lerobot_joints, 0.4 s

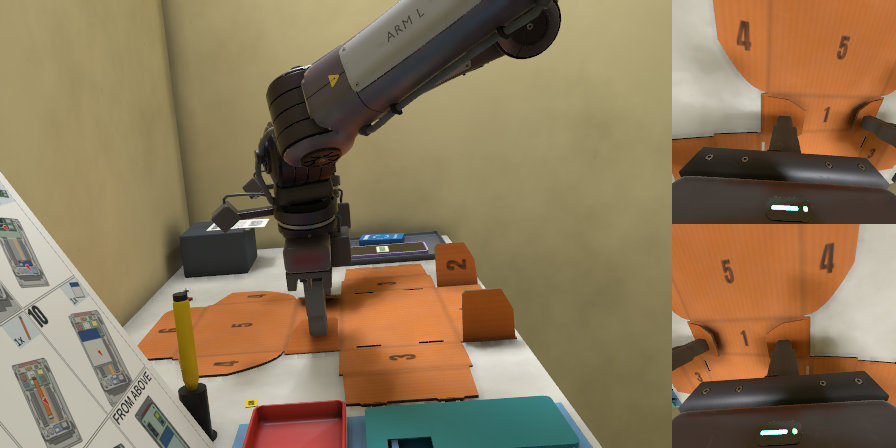R joints 13 16 -5 60 -58 -56 56, 459 -229 26, 0 20 -98, -1 -98 -20, 0. L joints 30 -9 -41 38 -37 -52 72, 461 -82 25, 0 -20 -98, -1 -98 20, 0. Torso joints 943. Base. Camera 417 639 278, 2 -98 -19, -100 0 -8
{"right_j1.pos": 12.9, "right_j2.pos": 15.9, "right_j3.pos": -5.2, "right_j4.pos": 59.7, "right_j5.pos": -58.4, "right_j6.pos": -56.2, "right_j7.pos": 56.3, "right_grip.pos": 0, "left_j1.pos": 29.7, "left_j2.pos": -9.0, "left_j3.pos": -41.1, "left_j4.pos": 37.7, "left_j5.pos": -36.6, "left_j6.pos": -52.2, "left_j7.pos": 72.1, "left_grip.pos": 0, "t1.pos": 943.3, "forward.pos": 0.0, "left.pos": 0.0, "turn_left.pos": 0.0}

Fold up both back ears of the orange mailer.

{"right_j1.pos": 12.5, "right_j2.pos": 15.7, "right_j3.pos": -3.4, "right_j4.pos": 61.6, "right_j5.pos": -61.7, "right_j6.pos": -57.6, "right_j7.pos": 58.3, "right_grip.pos": 14, "left_j1.pos": 27.8, "left_j2.pos": -6.0, "left_j3.pos": -39.0, "left_j4.pos": 49.2, "left_j5.pos": -46.5, "left_j6.pos": -58.8, "left_j7.pos": 78.9, "left_grip.pos": 0, "t1.pos": 943.4, "forward.pos": 0.0, "left.pos": -0.1, "turn_left.pos": 0.0}
